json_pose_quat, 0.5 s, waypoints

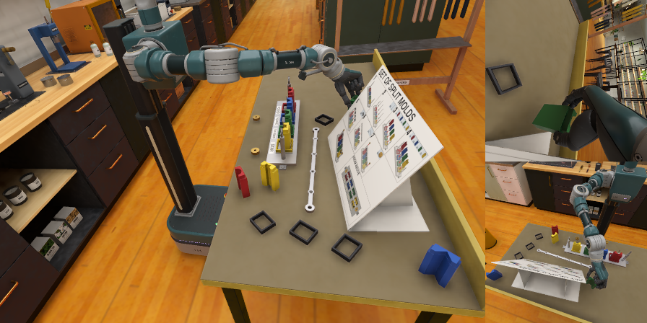R 780 -52 965, 43 -26 -86, 38 92 -8, 49, tips 16 15 124, 24 79 125, 7 79 125, -10 42 56, -22 42 51. Base. Camera 674 -1013 1481, -27 73 -62, 96 23 -14
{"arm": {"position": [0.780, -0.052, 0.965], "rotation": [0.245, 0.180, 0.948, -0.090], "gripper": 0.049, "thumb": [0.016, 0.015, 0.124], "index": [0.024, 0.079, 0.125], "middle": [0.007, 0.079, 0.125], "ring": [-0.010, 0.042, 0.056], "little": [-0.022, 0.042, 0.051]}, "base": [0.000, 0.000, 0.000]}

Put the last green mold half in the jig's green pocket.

{"arm": {"position": [0.615, -0.087, 1.058], "rotation": [0.250, 0.073, 0.963, -0.062], "gripper": 0.034, "thumb": [0.017, 0.041, 0.119], "index": [0.022, 0.065, 0.123], "middle": [0.006, 0.065, 0.122], "ring": [-0.011, 0.042, 0.056], "little": [-0.021, 0.042, 0.051]}}
